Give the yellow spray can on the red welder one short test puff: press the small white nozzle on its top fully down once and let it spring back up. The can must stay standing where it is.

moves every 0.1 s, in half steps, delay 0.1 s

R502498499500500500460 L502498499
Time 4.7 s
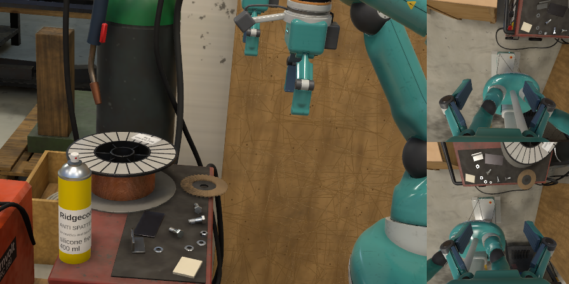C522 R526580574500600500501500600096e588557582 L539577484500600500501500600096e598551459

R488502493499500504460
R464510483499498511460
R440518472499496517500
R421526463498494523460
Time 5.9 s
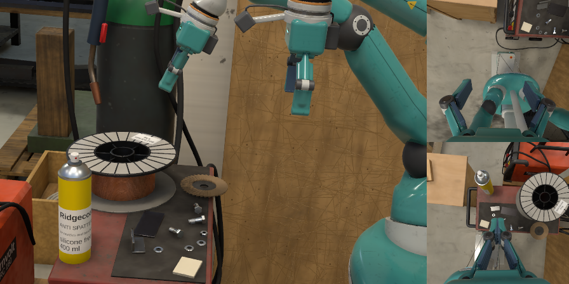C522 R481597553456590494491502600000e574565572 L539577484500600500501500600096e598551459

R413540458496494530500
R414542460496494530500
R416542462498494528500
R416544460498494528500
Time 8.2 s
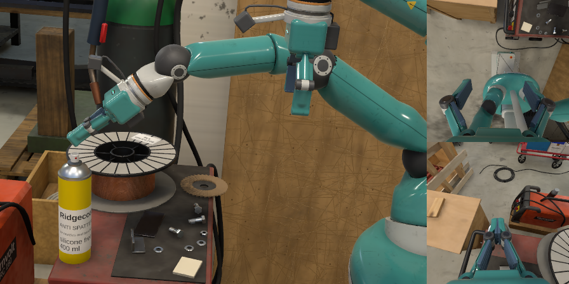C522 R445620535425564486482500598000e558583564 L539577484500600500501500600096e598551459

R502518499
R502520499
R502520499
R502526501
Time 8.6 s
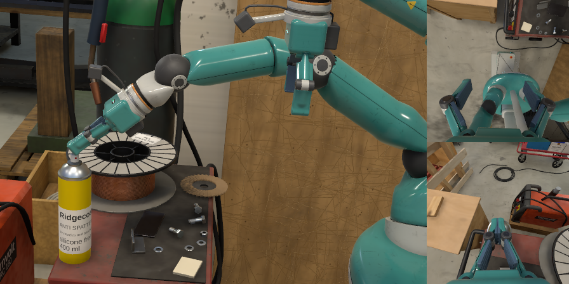C522 R445624535424563486482500598000e558583565 L539577484500600500501500600096e598551459

R500536500
R500542500
R500546500 L496498501
R500550500
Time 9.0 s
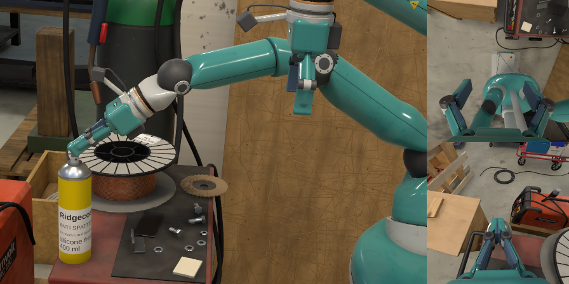C522 R445624535422561486482500598000e558583565 L540577484500600500501500600096e598551459

hold
hold
R500520500
R500492500502500487540
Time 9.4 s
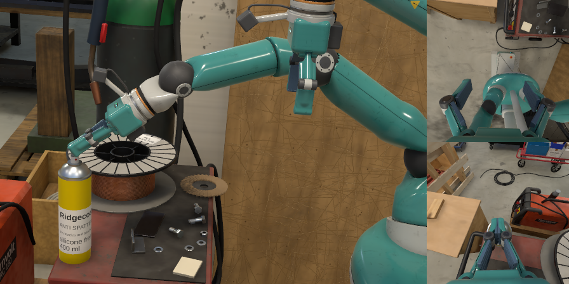C522 R446624535422560485482500598000e558582565 L540577484500600500501500600096e598551459

R500464500502500491540
R504438501501500498540
R526424505500500500540
R550432508500500500540
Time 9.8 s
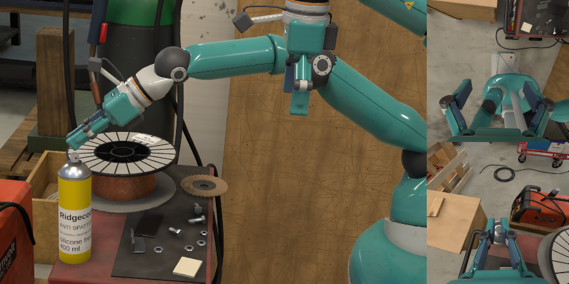C522 R445618535424564486482500598018e559583564 L538577484500600500501500600096e598551459

R572448512500500500540
R587460514500500500540
R585474515499500498535
R570484511
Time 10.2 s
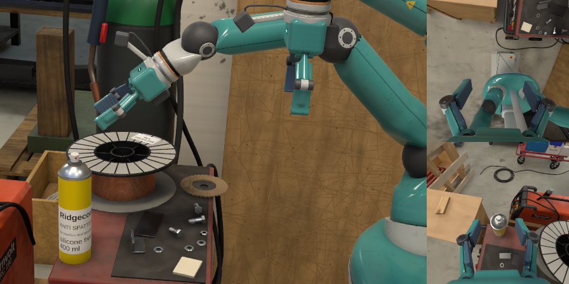C522 R462606538424564486482500598082e575565572 L539577484500600500501500600096e598551459

R539494505
R513498502
hold
hold
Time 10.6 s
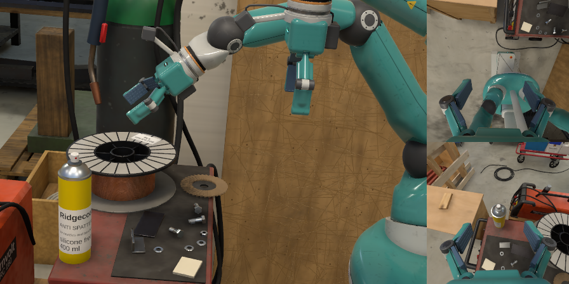C522 R469605539425564486482500598096e579561575 L539577484500600500501500600096e598551459

hold
R502498499
hold
hold
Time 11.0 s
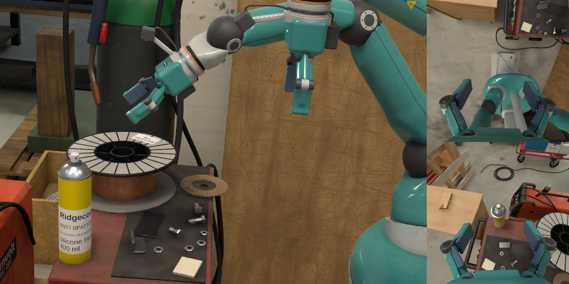C522 R469605539425564486482500598096e579562575 L539577484500600500501500600096e598551459

hold
hold
hold
hold
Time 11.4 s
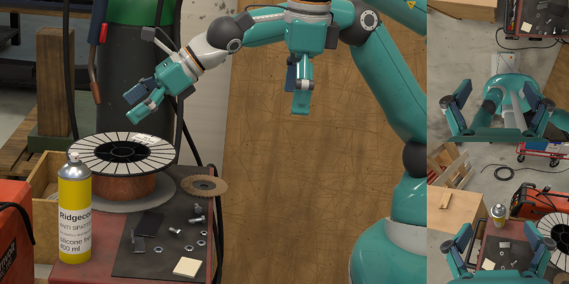C522 R469605539425564486482500598096e579562575 L539577484500600500501500600096e598551459

hold
hold
hold
hold
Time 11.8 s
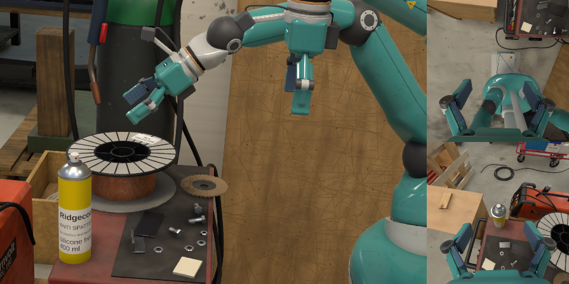C522 R469605539425564486482500598096e579562575 L539577484500600500501500600096e598551459

done
